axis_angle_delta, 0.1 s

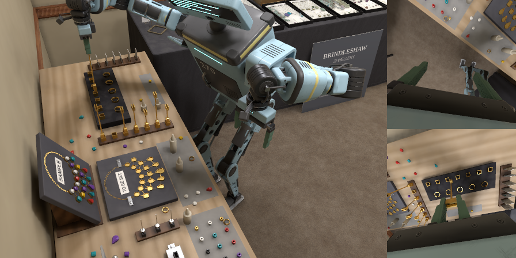R 524 -369 299, 2 0 -100, -36 -93 0, 24. L 382 428 290, 0 0 -100, 0 -100 0, 110. Base. Camera 1048 871 1033, -50 -54 -68, -74 67 2

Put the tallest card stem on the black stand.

right position: -0.8 -3.0 -0.5; rotation: 0.67 -0.75 -0.01 0.5; gripper: 0.0
left position: 0.0 0.0 0.0
base: 0.0 0.0 0.0
